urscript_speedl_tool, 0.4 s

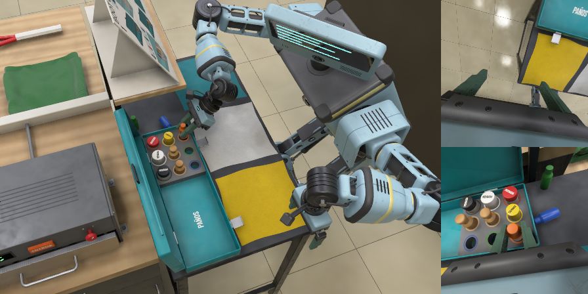R -77 1208 880, -66 71 -26, -37 0 93, 26. L 266 1049 467, 0 100 0, -35 0 94, 110. Base. Camera 1278, 4 83 56, 100 -5 0

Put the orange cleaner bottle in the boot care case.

speedl(in_tool([-0.026, 0.000, 0.026, 0.00, 0.00, 0.00]), a=5) # right
rq_move(208) # right
speedl(in_tool([0.000, 0.000, 0.000, 0.00, 0.00, 0.00]), a=5) # left
rq_move(0) # left
set_base([0.000, 0.000, 0.000])
